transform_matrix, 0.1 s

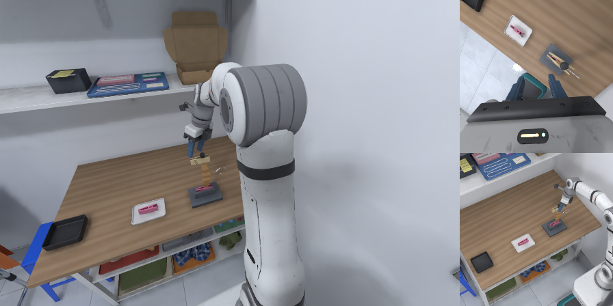R 574 26 345, 7 26 -96, 63 -76 -16, 50. Base. Camera 4 117 768, 73 -30 -61, -38 -92 0
matrix: 0.775 0.628 0.074 0.574 0.593 -0.763 0.259 0.026 0.219 -0.157 -0.963 0.345; gripper: 0.050
base: 0.000 0.000 0.000

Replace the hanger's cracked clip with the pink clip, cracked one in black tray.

matrix: 0.799 0.601 0.021 0.617 0.598 -0.798 0.077 0.001 0.063 -0.048 -0.997 0.332
